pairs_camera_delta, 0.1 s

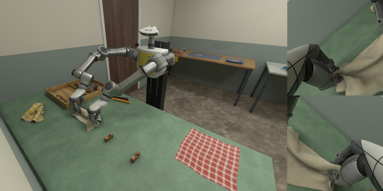R -459 99 913, -9 91 40, -48 31 -82, 0, tips 18 48 132, 27 59 136, 7 58 135, -11 52 131. L -308 158 816, -11 90 42, 68 -23 69, 0, tips 18 -49 133, 27 -58 137, 6 -45 132, -11 -52 132. Base. Camera 1410, 3 -87 -50

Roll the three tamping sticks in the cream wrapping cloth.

R: position x=-1 y=-1 z=+0 thumb thumb_x=+2 thumb_y=+23 thumb_z=-12 index index_x=-5 index_y=-18 index_z=-8 middle middle_x=-1 middle_y=-9 middle_z=-4 ring ring_x=+0 ring_y=+0 ring_z=+0 | L: position x=+0 y=+0 z=+0 thumb thumb_x=+0 thumb_y=-10 thumb_z=-4 index index_x=-4 index_y=+16 index_z=-5 middle middle_x=+0 middle_y=-1 middle_z=+1 | base forward=+0 left=+0 turn_left=+0.0
